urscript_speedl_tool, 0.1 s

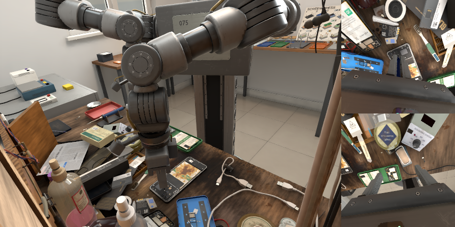R -120 333 637, 0 100 0, -69 0 73, 88. L -63 381 370, 0 100 0, -9 0 100, 8. Base. Camera 425, -5 47 88, 99 11 0

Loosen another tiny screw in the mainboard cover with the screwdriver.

speedl(in_tool([0.000, 0.000, 0.000, 0.00, 0.00, 0.00]), a=5) # right
rq_move(51) # right
speedl(in_tool([0.000, 0.000, 0.000, 0.01, 0.00, -2.27]), a=5) # left
rq_move(255) # left
set_base([0.000, 0.000, 0.00])
